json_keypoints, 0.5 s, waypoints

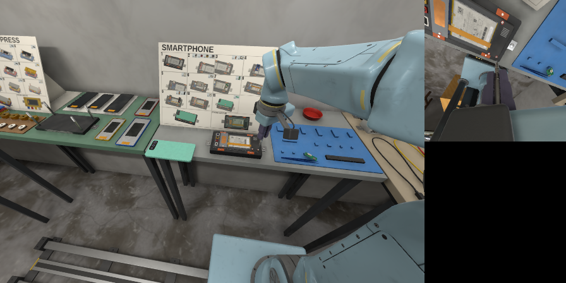R 382 95 100, 0 0 -100, 60 -80 0, 7. Base. Head 8 46. Camera 19 196 427, 69 10 -72, 14 -99 0
{"arm": {"points": [381.8, 95.8, 219.6, 373.9, 106.2, 99.5, 390.2, 84.7, 99.6]}, "base": [0.0, 0.0, 0.000], "head": [0.141, 0.802]}

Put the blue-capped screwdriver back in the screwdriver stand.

{"arm": {"points": [384.5, 91.6, 219.6, 375.0, 94.9, 99.6, 394.1, 88.7, 99.6]}, "base": [0.0, -0.7, 0.000]}
